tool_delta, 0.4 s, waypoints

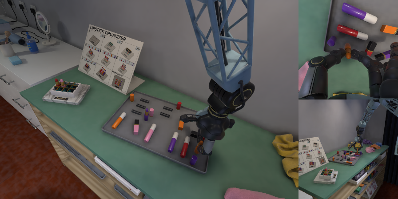R 237 509 354, 2 100 5, 12 -5 99, 12, tips 0 -19 175, 30 113 166, 0 16 177, -30 115 164. Camera 581, 5 65 76, 100 -8 0

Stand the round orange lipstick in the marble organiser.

R555524461500501500488t500508497i500492506m500486495r500487509
